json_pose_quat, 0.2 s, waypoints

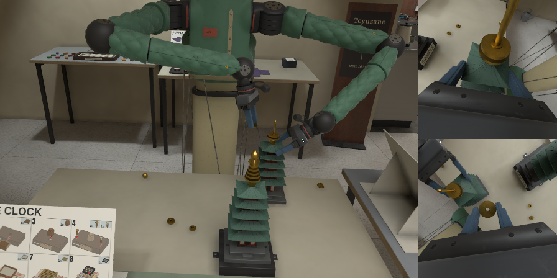R 597 139 368, 11 25 -96, 92 -40 0, 37. L 535 257 237, -2 -81 -58, -100 3 0, 92. Base. Camera 1816 -12 889, -90 -1 -44, -2 100 3
{"right": {"position": [0.597, 0.139, 0.368], "rotation": [0.073, -0.830, -0.541, -0.115], "gripper": 0.037}, "left": {"position": [0.535, 0.257, 0.237], "rotation": [0.327, 0.619, -0.639, 0.319], "gripper": 0.092}, "base": [0.000, 0.000, 0.000]}

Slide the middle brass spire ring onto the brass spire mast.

{"right": {"position": [0.565, 0.189, 0.392], "rotation": [0.081, -0.808, -0.573, -0.112], "gripper": 0.026}, "left": {"position": [0.535, 0.257, 0.236], "rotation": [0.328, 0.620, -0.638, 0.318], "gripper": 0.087}}
